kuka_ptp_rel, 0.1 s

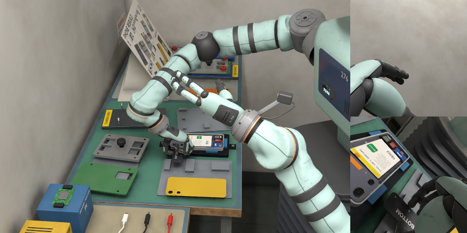R joints 73 45 -78 69 152 -114 -88, 465 -198 28, 1 0 -100, -95 32 -1, 15, tips 14 20 91, 14 58 92, 5 37 57. L joints 36 43 -4 126 59 -28 97, 483 128 452, 16 -97 17, -89 -22 -39, 81, tips 13 10 103, 18 -89 104, 3 -89 105. Torso joints 256. Base. Camera 684 902 872, -16 -83 -53, -98 22 -4

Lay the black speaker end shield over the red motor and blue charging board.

R: PTP_REL {A1 -1.39, A2 3.29, A3 0.42, A4 5.90, A5 -1.29, A6 1.94, A7 1.09}
R: GRIP(0.3)
L: PTP_REL {A1 -0.01, A2 0.05, A3 -0.01, A4 -0.05, A5 0.05, A6 0.09, A7 -0.06}
